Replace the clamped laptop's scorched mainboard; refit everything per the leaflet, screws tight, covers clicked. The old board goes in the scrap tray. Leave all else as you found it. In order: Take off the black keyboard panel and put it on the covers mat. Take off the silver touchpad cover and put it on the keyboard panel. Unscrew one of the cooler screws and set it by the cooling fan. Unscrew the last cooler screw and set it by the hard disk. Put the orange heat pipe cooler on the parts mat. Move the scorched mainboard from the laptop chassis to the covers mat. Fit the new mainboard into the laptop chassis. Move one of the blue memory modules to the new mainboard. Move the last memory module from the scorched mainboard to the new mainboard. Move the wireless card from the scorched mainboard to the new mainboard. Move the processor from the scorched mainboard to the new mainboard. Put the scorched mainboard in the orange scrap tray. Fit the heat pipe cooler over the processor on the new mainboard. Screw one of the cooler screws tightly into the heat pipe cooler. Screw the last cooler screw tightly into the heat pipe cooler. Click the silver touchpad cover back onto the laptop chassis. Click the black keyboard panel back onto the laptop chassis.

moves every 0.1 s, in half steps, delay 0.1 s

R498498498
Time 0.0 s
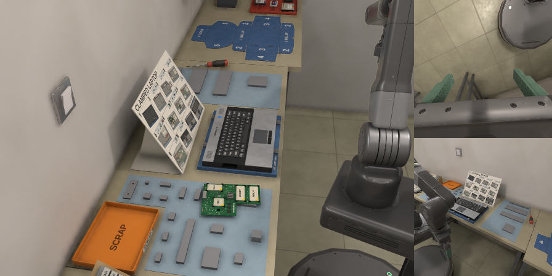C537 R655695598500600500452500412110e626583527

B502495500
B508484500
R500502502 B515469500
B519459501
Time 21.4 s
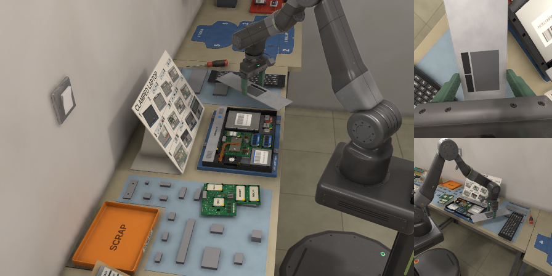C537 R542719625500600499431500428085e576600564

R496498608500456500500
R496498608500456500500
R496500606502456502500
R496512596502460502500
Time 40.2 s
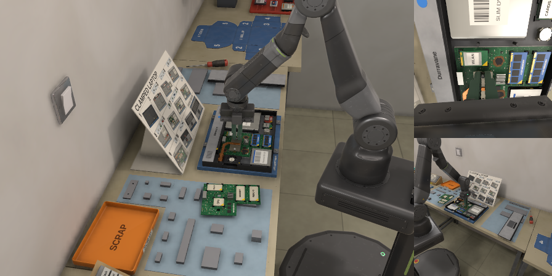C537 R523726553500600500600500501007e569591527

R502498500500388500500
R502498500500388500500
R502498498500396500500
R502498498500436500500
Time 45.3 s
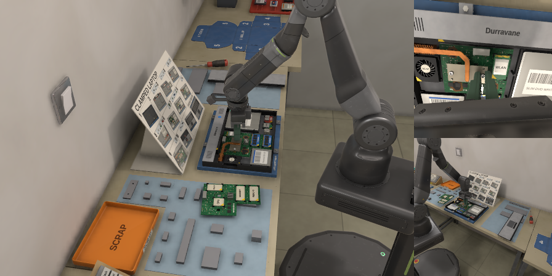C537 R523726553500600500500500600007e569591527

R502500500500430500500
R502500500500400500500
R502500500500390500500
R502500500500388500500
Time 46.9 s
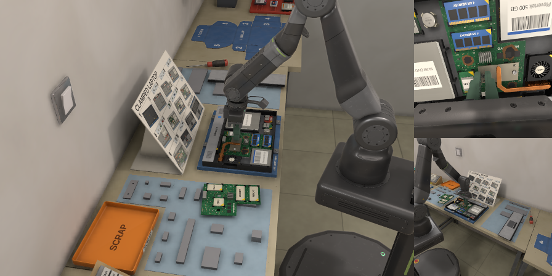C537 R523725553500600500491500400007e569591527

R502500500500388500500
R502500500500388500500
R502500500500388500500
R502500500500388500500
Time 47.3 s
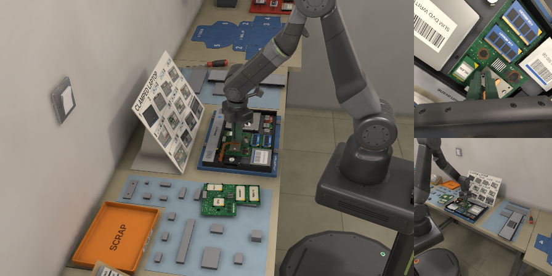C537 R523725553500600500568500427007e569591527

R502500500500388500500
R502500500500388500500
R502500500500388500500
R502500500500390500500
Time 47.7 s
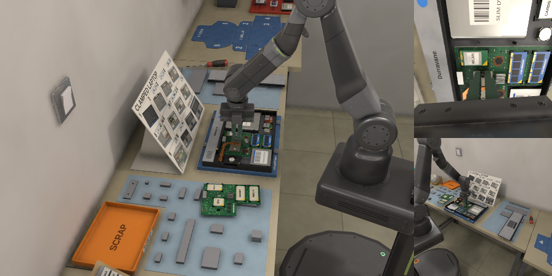C537 R523725553500600500600500501007e569591527

R502500500500390500500
R502498500500388502500
R502498500500388502500
R502496500500412500500
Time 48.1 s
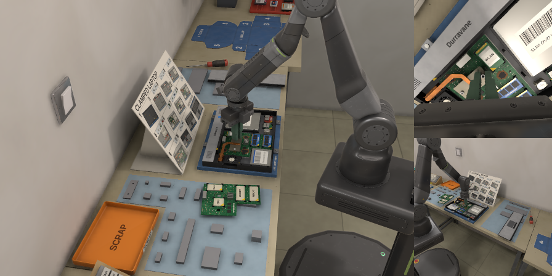C537 R523725553500600500566500575007e569591526

R502494500500458500500
hold
R502494500500498500500
hold
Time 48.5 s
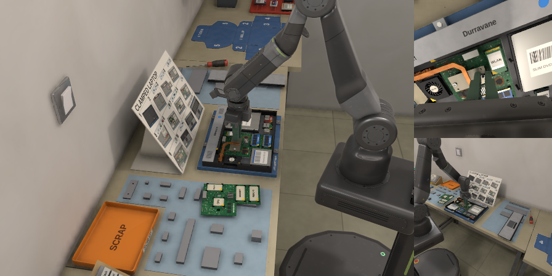C537 R523725553500600500542500591007e569591526

hold
R502496500500502500510
R502498500500508500500
R502498500500546500500
R502498500500588500500
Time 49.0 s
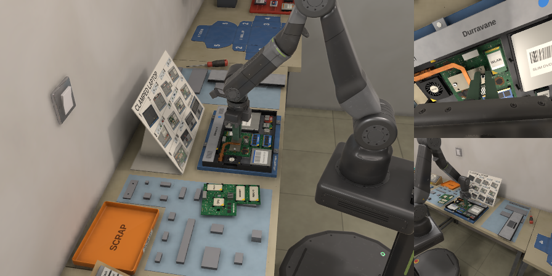C537 R523725553500600500544500590007e569591527

R502498500500608500500
R502498500500612500500
R502498500502612500500
R502500498502612500500
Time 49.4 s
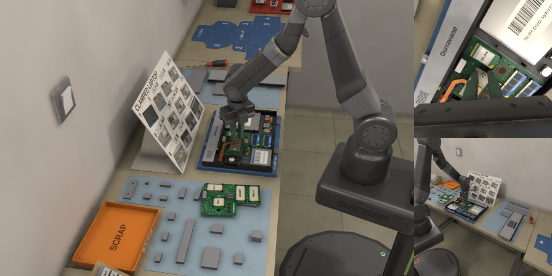C537 R523725553500600500593500538017e570591527

R502500498500612500500
R502498500500612500500
R502498500500612500500
R500500500500612500500
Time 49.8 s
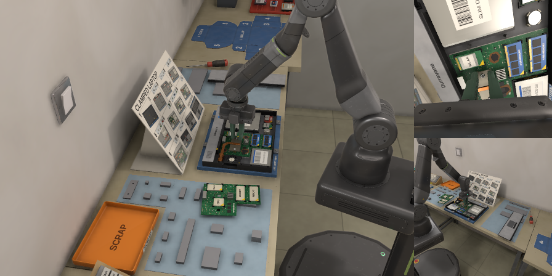C537 R523725553500600500590500456017e570591526

R500500500500612500500
R502498500500612500500
R502498500500610500500
R502498500500610500500
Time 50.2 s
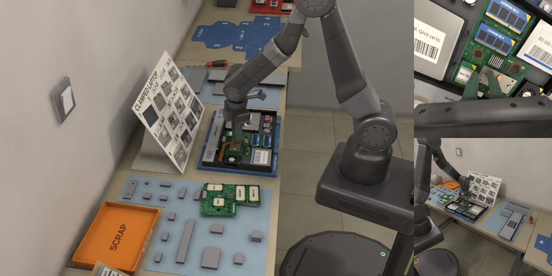C537 R523725553500600500528500404017e569591527

R502500500500612500500
R502500498500612500500
R502498498500612500500
R502498500500612500500
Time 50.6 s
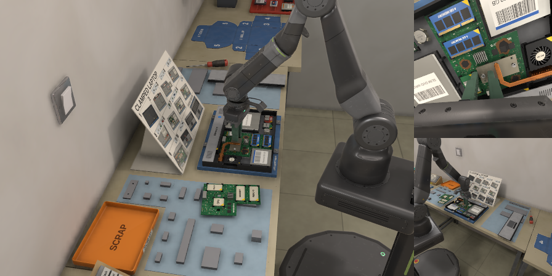C537 R523725553500600500448500415017e569591527

R502498500500612500500
R502500500500612500500
R502498500502612500500
R502498500502612500500
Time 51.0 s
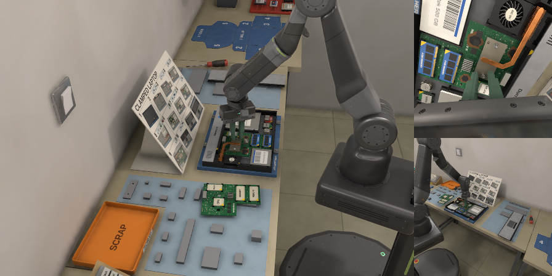C537 R523725553500600500402500482017e569591527

R500498500500612500500
R502500500500612502500
R502500500500612502500
R502498498500610500500
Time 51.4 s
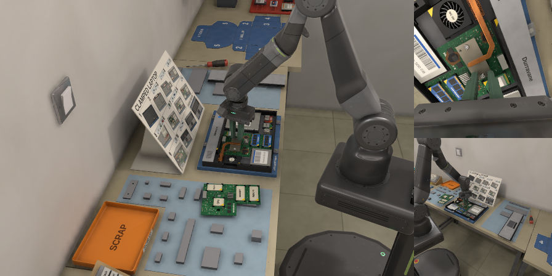C537 R523725553500600500421500561017e569591527

R502500500500612500500
R502502500500604500500
R502500500500566500500
hold
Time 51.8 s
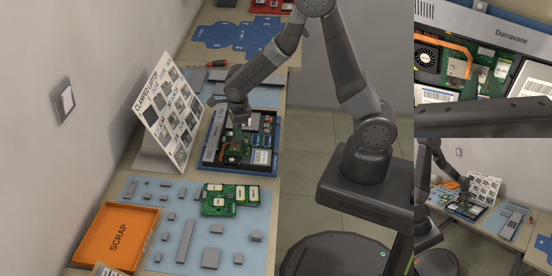C537 R523726553500600500489500599017e569591527

hold
R502498500500500500483
hold
hold
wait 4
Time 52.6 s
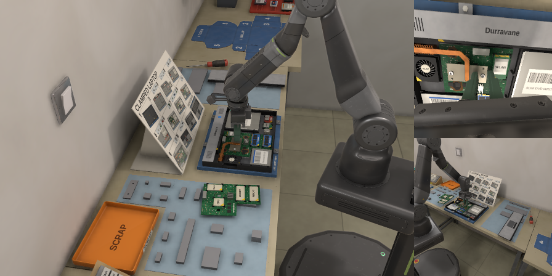C537 R523725553500600500500500600017e569591527

hold
R500500500500492500500
R500500500500456500500
R500500500500418500500
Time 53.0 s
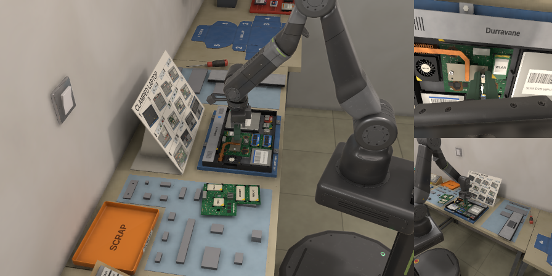C537 R523725553500600500498500600007e569591527

R500500500500400502500
R500500500500396502500
R502500500500396500500
R502500498500396500500
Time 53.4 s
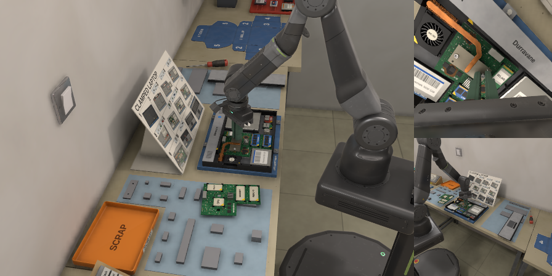C537 R523725553500600500435500576007e569591526

R502500498500396500500
R502500498500396500500
R502498498500396500500
R502498498500402498500
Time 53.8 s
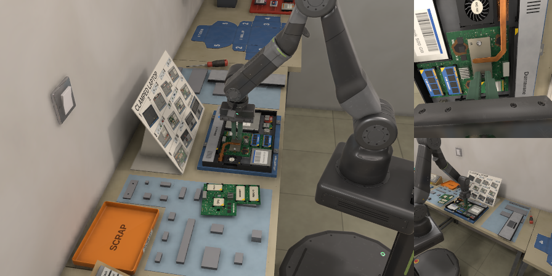C537 R523725553500600500400500509007e570591526

R502496498500438498500
R502494498498478500500
hold
R502494498500500500500
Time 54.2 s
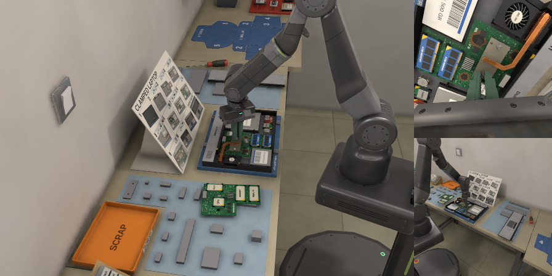C537 R523725553500600500407500463007e570591526

hold
hold
R502496498500458500500
R502496498500414500500
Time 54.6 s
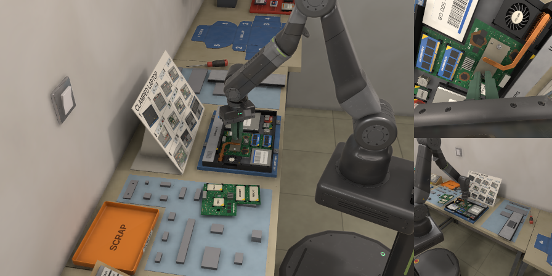C537 R523725553500600500407500462007e570591526

R502498498500398500500
R502500498500396500500
R502500498500396498500
R502500500500396498500
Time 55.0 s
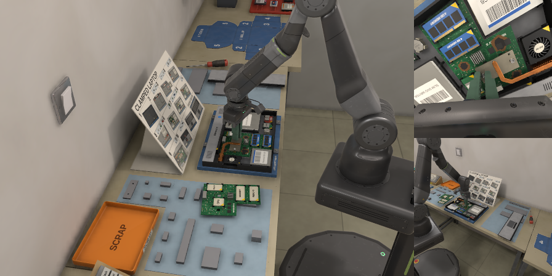C537 R523725553499600500453500412007e570591526

R502500500500396500500
R502500500500396500500
R502498500500396500500
R502498500500402500500
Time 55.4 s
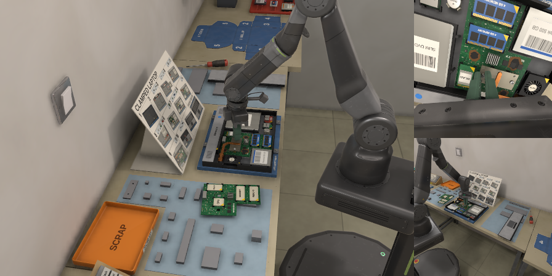C537 R523725553500600500529500404007e569591526

R502496500500438500500
hold
R502496500
hold
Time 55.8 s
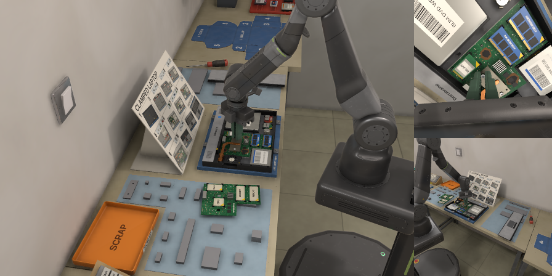C537 R523725553500600500569500428007e570591526

hold
hold
R502490500
R502482498500498500500
R504480484500492500500
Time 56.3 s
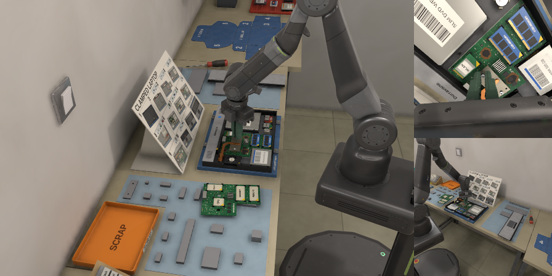C537 R523724553500600500569500427007e570590526

R504484468500484500500
R504490444500472500500
R504494422500460500500
R506498408498452500500
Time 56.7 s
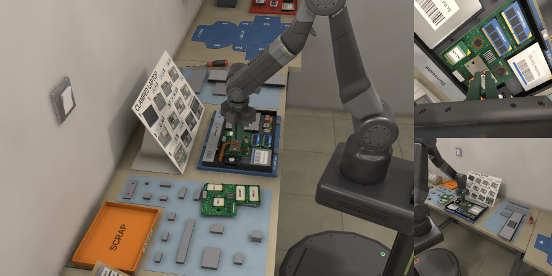C537 R524721544500600500580500440007e574588522

R506500404498450500500
R508500412498454500500
R506498424500460500500
R504500446500470500500
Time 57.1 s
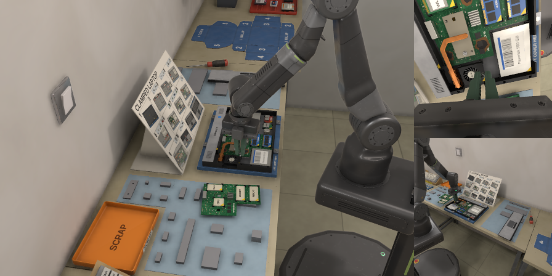C537 R525721525500600500596500471007e576587513

R502502466498480500500
R502502484
hold
hold
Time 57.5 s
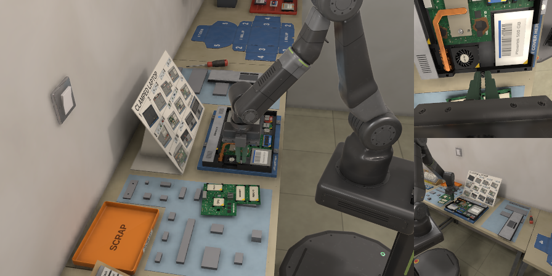C537 R525721518500600500599500483007e577587509

hold
R500504500
R500508500
R502510500
R502510500
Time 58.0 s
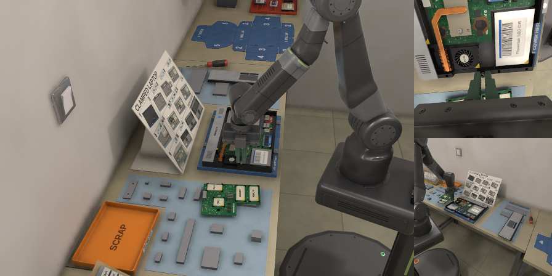C537 R525722518500600500599499483007e576587509

hold
hold
R502500500500500502507
R502500500500500502510
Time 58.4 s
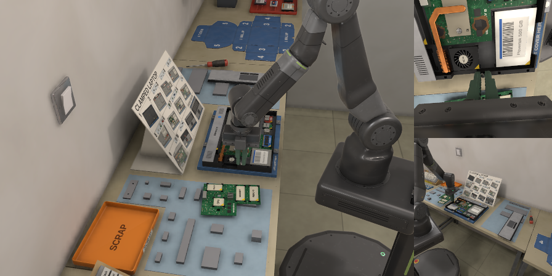C537 R525724518501600500599499483007e575588509

hold
hold
hold
hold
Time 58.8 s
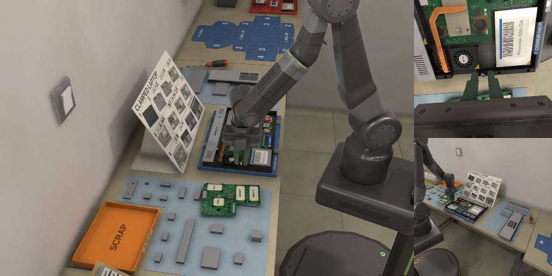C537 R525724518500600500599500483017e575588508

hold
R502492502500506500500
R502486504500516500500
R500488506500528500500
R500494508500540500500
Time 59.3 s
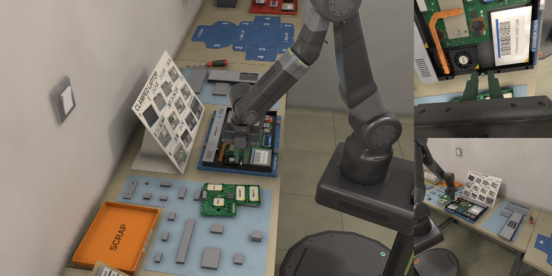C537 R525722518500600500596500472017e577587509

R498496510500560500500
R498496512500580500500
R498498516500596500500
R500500518500604500500
